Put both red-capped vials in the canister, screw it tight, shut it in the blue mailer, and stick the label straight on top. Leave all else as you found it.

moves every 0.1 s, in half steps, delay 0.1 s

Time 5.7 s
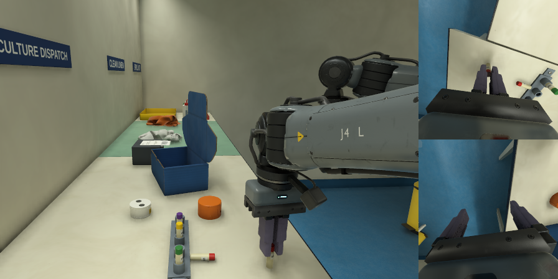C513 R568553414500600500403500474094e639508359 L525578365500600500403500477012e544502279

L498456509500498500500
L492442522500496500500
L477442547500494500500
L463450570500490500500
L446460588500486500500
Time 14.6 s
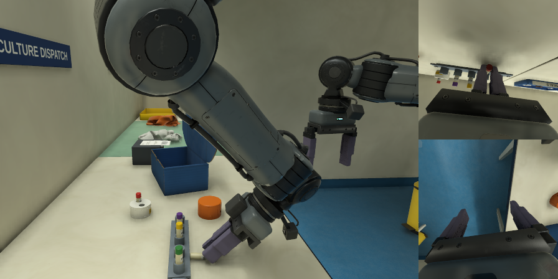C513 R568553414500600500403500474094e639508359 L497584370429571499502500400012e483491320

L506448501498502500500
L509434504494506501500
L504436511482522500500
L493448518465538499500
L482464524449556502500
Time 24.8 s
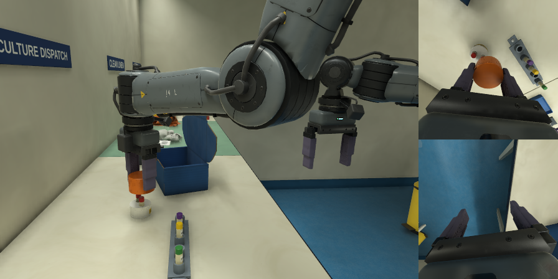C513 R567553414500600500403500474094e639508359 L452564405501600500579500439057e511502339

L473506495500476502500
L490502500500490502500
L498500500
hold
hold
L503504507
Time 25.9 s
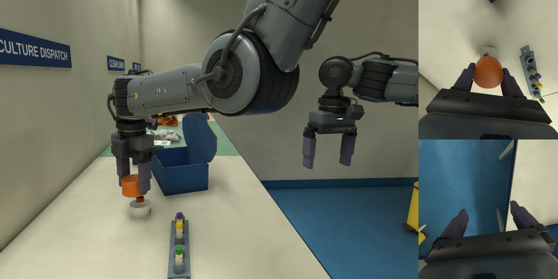C513 R568553414500600500403500474094e639508359 L452570411500600500586500448057e508500342

L506534511
L503534504
L500526500
L500520500
L500512500
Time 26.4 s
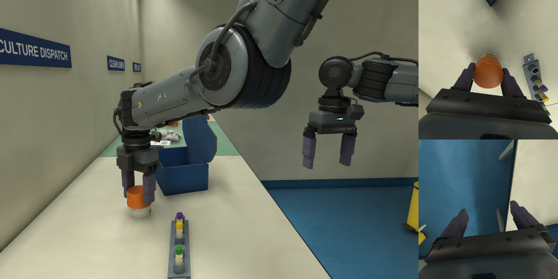C513 R568553414500600500403500474094e639508359 L453578413500600500586500448057e506499344

L500508502
hold
hold
hold
L502506498
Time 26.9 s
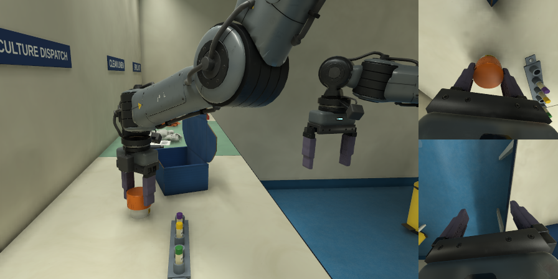C513 R568553414500600500403500474094e639508359 L453578413500600500586500448057e506498344

hold
hold
L502506498500518500500
L502506498500538500500
L502506498500564500500
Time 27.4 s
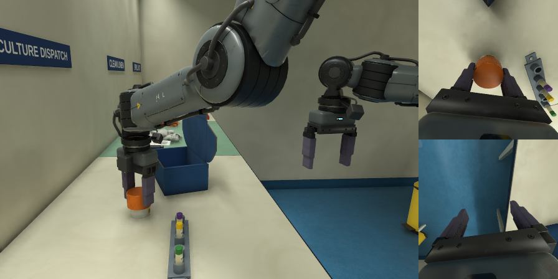C513 R568553414500600500403500474094e639508359 L453578413500600500578500437057e505498344

L502506498500590500500e465484499
L502506498498604500500
L502508498498608500500
L504508497500608500500
L503508495500610500500
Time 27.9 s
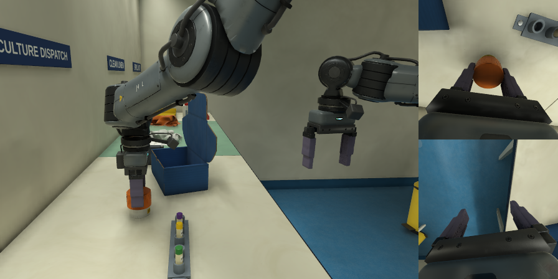C513 R568553414500600500403500474094e639508359 L453578414500600501496501400057e496493344

L503508493498610500500
L503508493498610500500
L503508493498610500500
L503506493498610500500
L503506493500610500500
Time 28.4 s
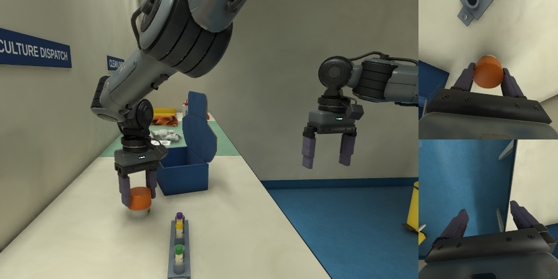C513 R568553414500600500403500474094e639508359 L453578414500600500413500452057e487486347

L503508493500610500500
L503508495498610502500
L501508496498610502500
L501508496500610500500
L501508496500610500500
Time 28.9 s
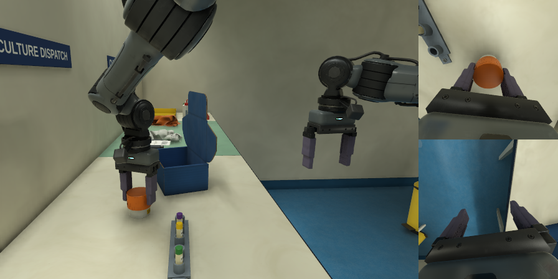C513 R568553414500600500403500474094e639508359 L453578413500600500413500550057e483480350

L501506496500610502500
L501506496500610502500
L501508496500610500500
L501508496500610500500
L501508496500610500500
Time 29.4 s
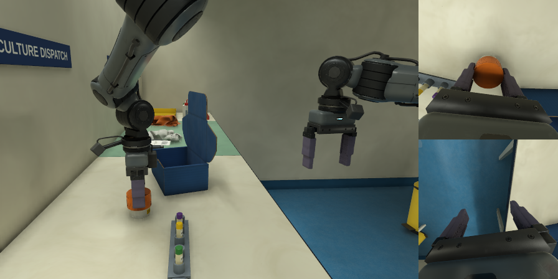C513 R568553414500600500403500474094e639508359 L453578413500600500498500600057e480475352

L501506496500610500500
L501508496500610502500
L502508498500608500500
L502506498500608500500
L502506498500610500500
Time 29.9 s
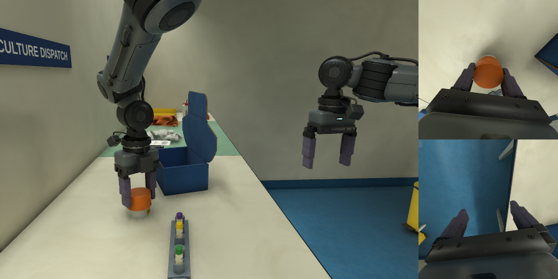C513 R568553414500600500403500474094e639508359 L453578413500600500584500555057e479472355

L502506498500612500500
L502506498500610500500
L504506497500608500500
L504506497500604500500
L504506497500586500500
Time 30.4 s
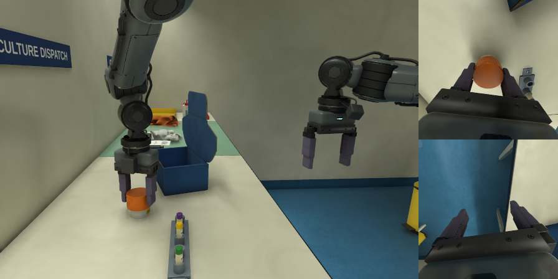C513 R568553414500600500403500474094e639508359 L453579413500600500591500458057e477468356

L504506497500564500500
L504498497498536500500
L504490497498514500500
L502488500500504500500
hold
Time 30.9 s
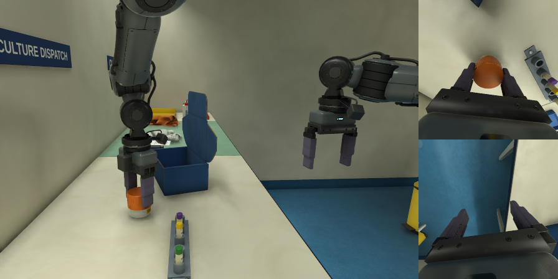C513 R568553414500600500403500474094e639508359 L453577413500600500574500433057e475466356

R500500500500500500482e493500493 L500498500
R498498498503494507500 L508478498504492499500
R491494496505488517500 L518446497508480498500
R483488487510478531500 L535428491511462496500e449482414
R477482484517468544500 L555426489519446492500
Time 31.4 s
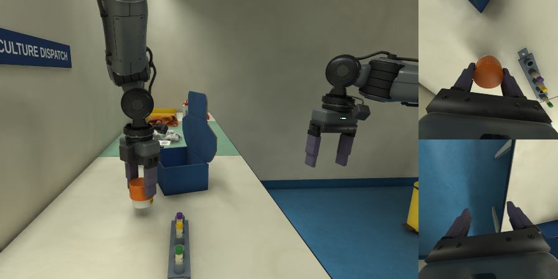C513 R565551413486599504407489465076e640509352 L457567412500600506584503445057e467463344

R476480482522462549500 L574428484522432490500
R471476479528458552500e507494409 L590428478521422484500
R470476479532458551500e516494436 L600432479516418477500
R473476475533458546500e537500470 L609440475510418469500
R474478472533458543500e550504486 L615448474501418465500
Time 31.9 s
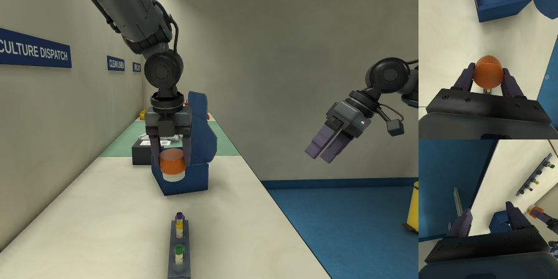C513 R558545407441579514440467427076e645508333 L481548406505597524599491514057e459457322

R473482468532460539500e547504493 L618456469490418461500
R474484470531464535500e540502496 L620466466480418459500
R474486470530466529500 L623474464467418456500
R475488468529468523500 L627480461459420455500
R477490468528472519500 L623488462451422459500e517522544
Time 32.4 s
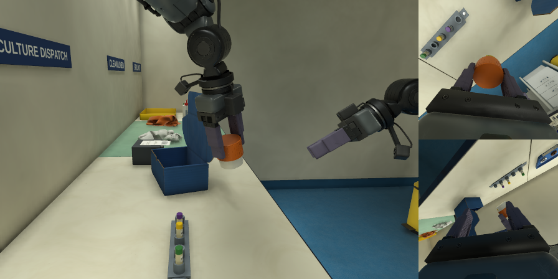C513 R551541398417555508478480404076e656509333 L514539396526595514551474582057e461462323

R477494468526474517500 L607496465450432465500e512514542
R480500469523476514500 L577498475461450475500e512514530
R482500473518480511500 L546502485475470485500e507508517
R488500480512488508500 L519502494
R492500489507494505500 L504500499498498498500
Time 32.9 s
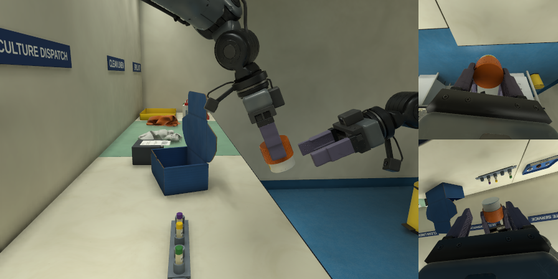C513 R546540391410543500498498400076e659509334 L532539390542591500511495599057e464464330

R495500495504496501500
hold
hold
hold
R494504499
R484508499
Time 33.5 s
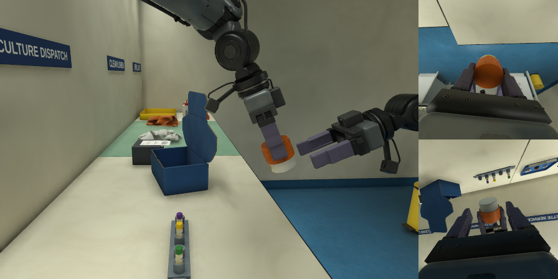C513 R546540390410543500500500400076e658509334 L532539390542591500511495599057e464464330

R469514500
R457518500
R453520499
R457520500
R467516500
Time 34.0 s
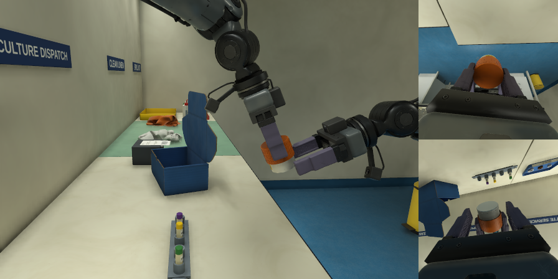C513 R536545390410543500500500400076e651509337 L532539390542591500511495599057e464464330

R480510500
R490504500
hold
hold
R500500500500500500492
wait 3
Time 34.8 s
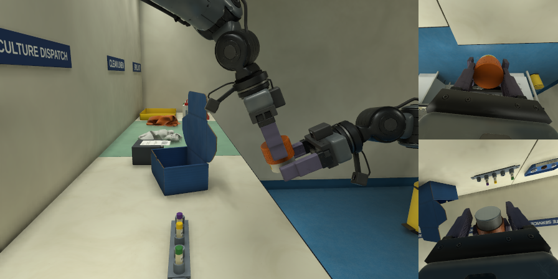C513 R532547390410543500500500400076e649509338 L532539390542591500511495599057e464464330

hold
R500500500500500500492
hold
R500500500500500500492
hold
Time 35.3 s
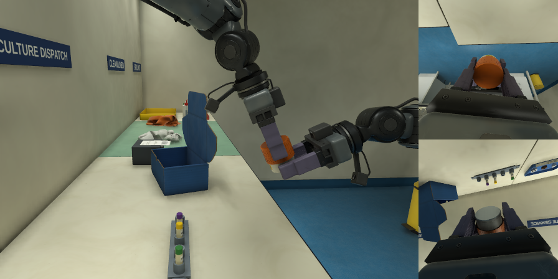C513 R532547390410543500500500400054e649509338 L532539390542591500511495599057e464464330

R500500500500500500492
hold
R500500500500500500492
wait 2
L500500502512524500500
L500500500524552499500
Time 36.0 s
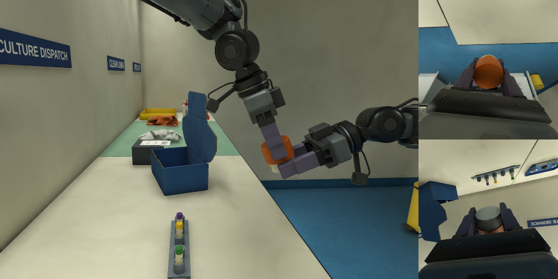C513 R532547390410543500500500400051e649509338 L532539390542591500513494599057e464464330

R500500498 L500500500535572499500
L500500500541586500500
L500498502543592500500
L500498502545594499500
L500500502545594499500
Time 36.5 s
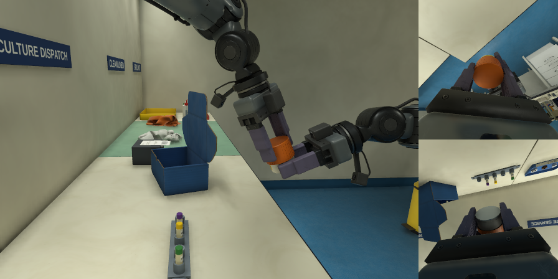C513 R532547390410543500500500400051e649509338 L532539390542591500575465556057e463463331

L500500500545592499500
L500500502545592499500
L500500502543594500500
L500498502543594500500
L500498502545594499500
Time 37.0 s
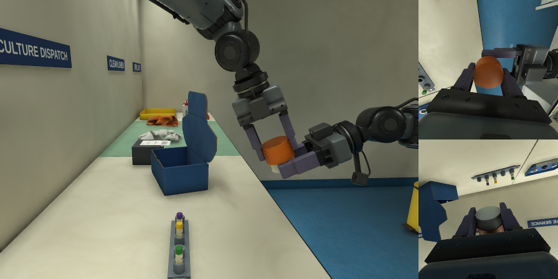C513 R532547390410543500500500400051e649509338 L532539390542591500584461462057e462461332

L500500500545592499500
L502500500543590500500
L502500502535576499500
L500498502528562499500
L500498500524554499500
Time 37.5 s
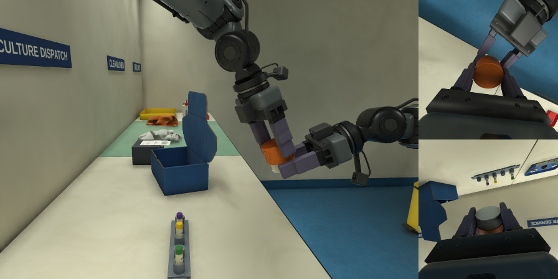C513 R532547390409542500500500400051e649509338 L532539390542591500528487405057e462459332

L500500500524552499500
L502500500524552499500
L502498500522550500500
L500498500514532499500
L500500500506512499500
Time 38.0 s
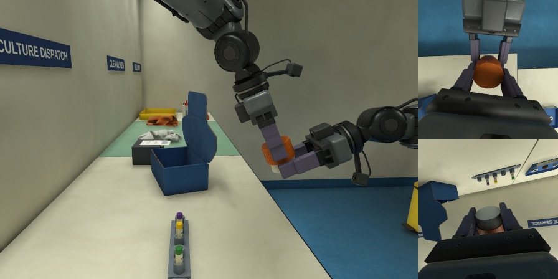C513 R532546390409542501499500400051e649509337 L532539390542591500483508402057e461458332

L500500500502504500500
hold
R500500500498496500519
hold
hold
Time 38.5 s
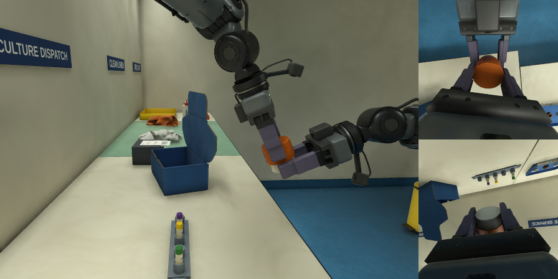C513 R532547390409542501499500400051e649509337 L532539390542591500481509402057e461458332

hold
L502498500502506500500
L500498500
R502498500 L500500500500500500500
R514494499
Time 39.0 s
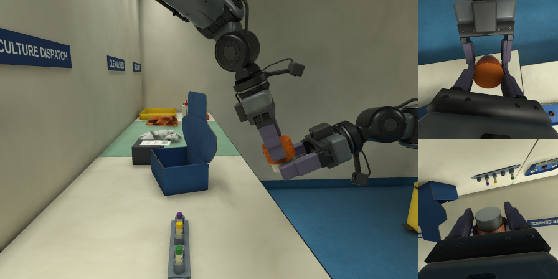C513 R532546390409542500500500400070e649509338 L532539390542591500479510403057e461458333

R531486500
R553476500e533502481 L500500500
R567470501e542500477 Le496494503
R557474499
R539482501 L498498498500498502500
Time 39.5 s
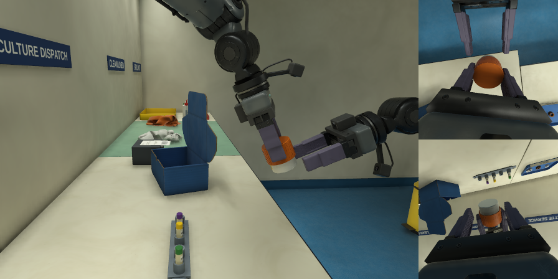C513 R545540390410543500500500400070e658509334 L532539390542591500479510403057e461457333

R516490501 L483496487497496507500
L464494470497492515500
R498500500 L434494446495486527500
L412496425493482536500
L404500417495480540500
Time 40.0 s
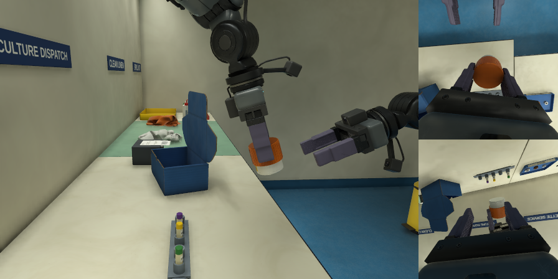C513 R547539390409542499500500400070e660509334 L519538379524597500488503401057e457451325

L405506421497480539500
L427508439498484531500
R500500500 L454508460498490521500
L478504482
L493500493498498502500
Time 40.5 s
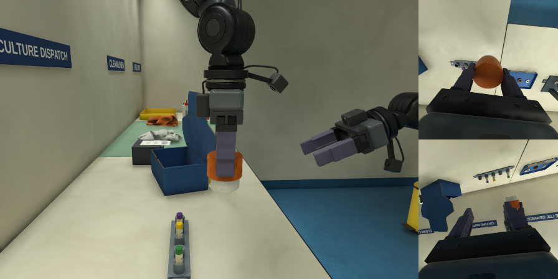C513 R547539390409542499500500400070e660509334 L502539365500600500500500400057e455445315

hold
hold
hold
R500498500 L500498502
R500488500e500488498 L500488502e500486502
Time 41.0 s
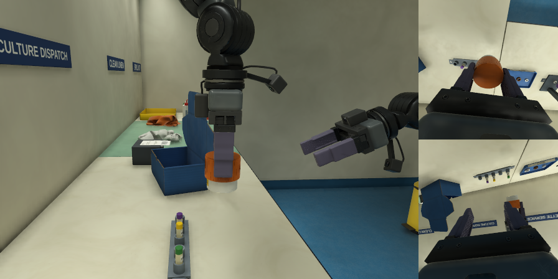C513 R547539390409542499500500400070e660509334 L502539365500600500501500400057e455445315

R500472500e500470498 L500472500e500470502
R500458500e502458500 L500458500e500458500
R500450500e502456500 L500448500e500454498
R500450500e500458500 L500448500e500454500
R500454500e500460500 L500454500e500456500
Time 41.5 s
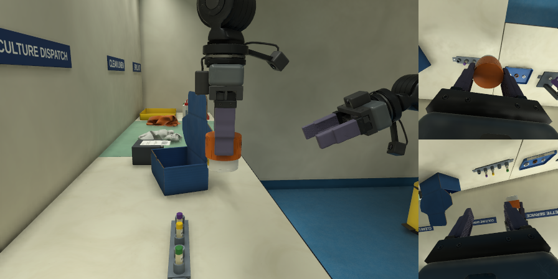C513 R548528390409542500500500400070e660499334 L502528365500600500501500400057e455434315

R500460500e500460500 L500460500e500460500
R500464500e500460500 L500464500e500462500
R500474500e500460500 L500474500e500466502
R500488500
hold
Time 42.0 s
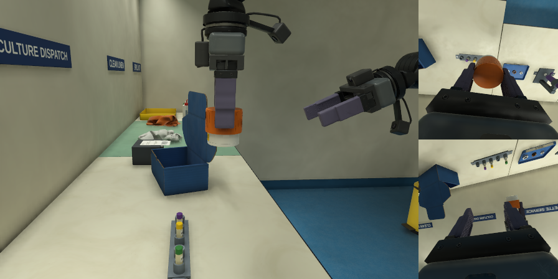C513 R547520390409542499500500400070e660489334 L502520365500600500500500400057e455425315

hold
hold
hold
hold
B502500501
B506499508
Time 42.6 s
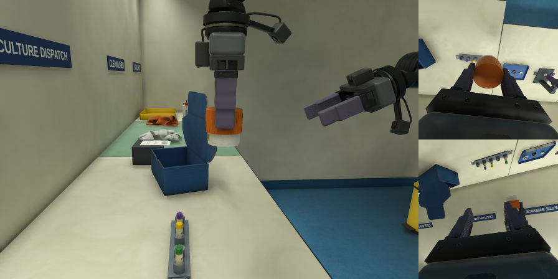C513 R547520390409542499501500400070e660490334 L502520365500600500501500400057e455425315

B513497518
B520496529
B528494539
B535493548
B541492556
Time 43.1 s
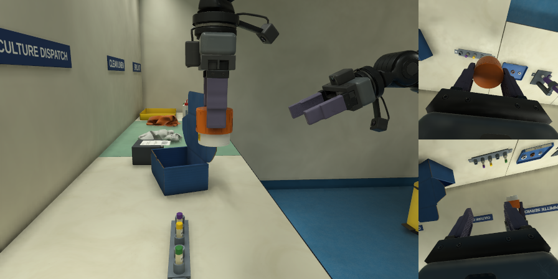C513 R538520396410542488513500401070e657490354 L497520365500600500513500401057e455425310

B545492563
B549492569
B553491574
B555491577
B556491578
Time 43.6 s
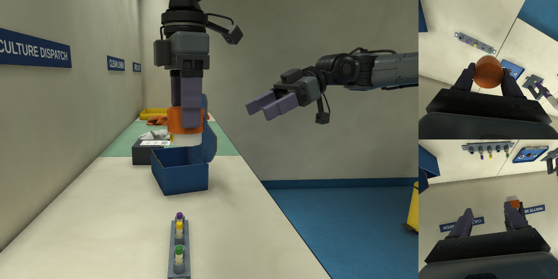C513 R516520405416542465538500408070e641490395 L484520364500600500539500408057e459425300

B557491578
B556491577
B553491575
R500500498 B550491571
B546492565
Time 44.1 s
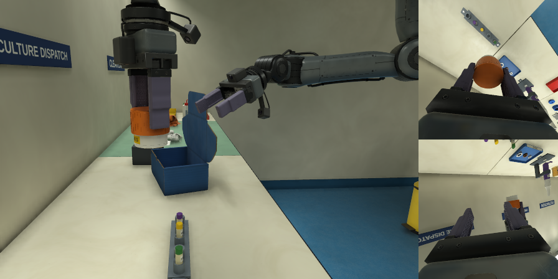C513 R490520407430542443563500423070e613490434 L471520359500600500563500423057e466425290

B542493558
B536494550
B529494541
B522495531
B515497521
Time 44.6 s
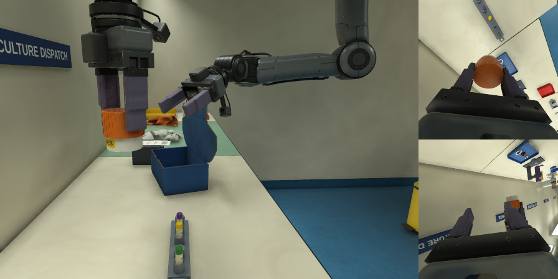C513 R474520405441542431576500435070e590490453 L464520354500600500576500435057e471425286

B507498511
hold
hold
hold
hold
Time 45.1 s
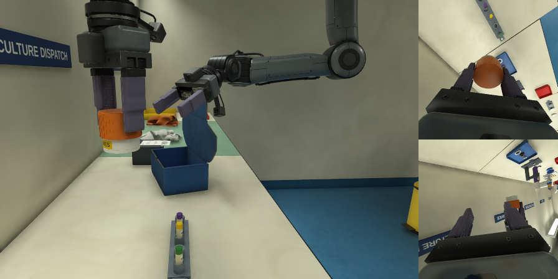C513 R473520404443542430577500437070e588490455 L464520353500600500577500437057e472425285

hold
R498500500502500500492
R482498500508496500500
R459494500518492500500
R428490506535488499500
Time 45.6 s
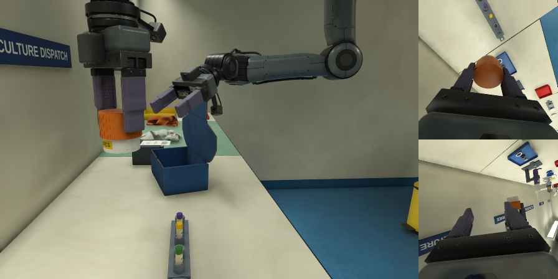C513 R469519404445547431579504439063e582491456 L464520353500600500577500437057e472425285

R403492513547482499492
R392500529553476498500e340482535
R397512549554472496495e338466538
R422534570554468494500e362454545
R450552587553466492500
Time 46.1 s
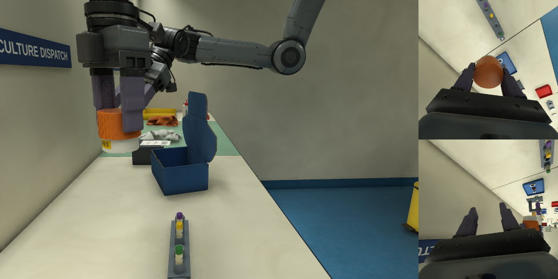C513 R443522415461577450591525467050e543484467 L464520353500600500577500437057e472425285

R484570597551466490500
R515580599549464488500
R541586594546460485500
R554586587543460481500
R562582580539462480500
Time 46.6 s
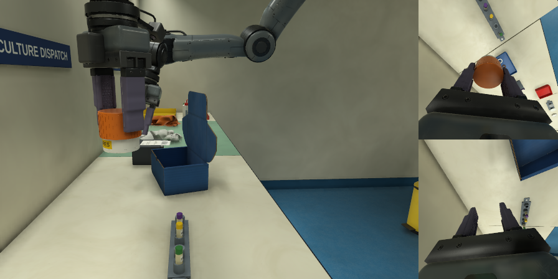C513 R448544440485597480598518512050e531475479 L464520353500600500577500437057e472425285

R565574571535464479500
R551556551527472482500
R530534531516482489500
R515516513507490495500
hold
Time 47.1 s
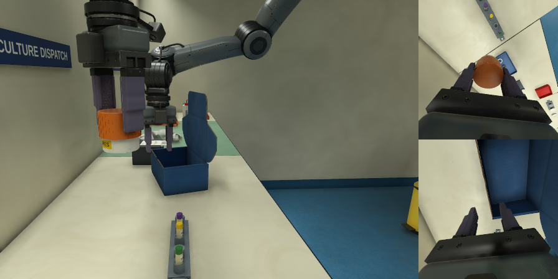C513 R459557453500600499593500536050e529473482 L464520353500600500577500437057e472425285

R502500500502500500500
hold
hold
hold
R500510500
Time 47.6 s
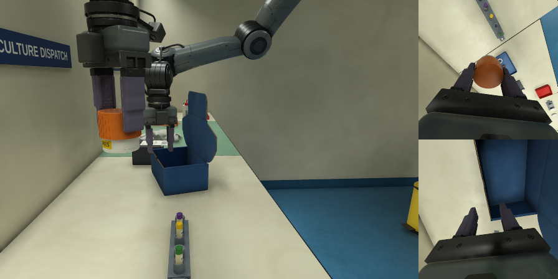C513 R460557453500600500593500537050e529473482 L464520353500600500577500437057e472425285

R500522500500500500486
R500536500
R498546500
R500550500
R500546500
